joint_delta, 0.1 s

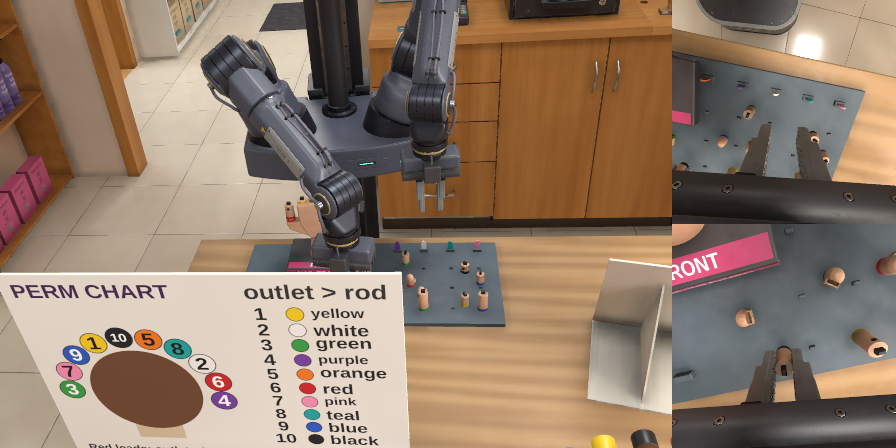R joints -13 70 12 68 -38 56 58, 559 6 849, 0 0 -100, 26 97 0, 15. L joints -20 31 -18 112 -17 41 19, 419 182 942, -1 1 -100, -1 100 1, 25. Torso joints 561. Camera 1580 64 1737, -81 -5 -58, 0 100 -9

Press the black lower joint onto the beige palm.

R504439535559483524377485 L500500500500500500500500
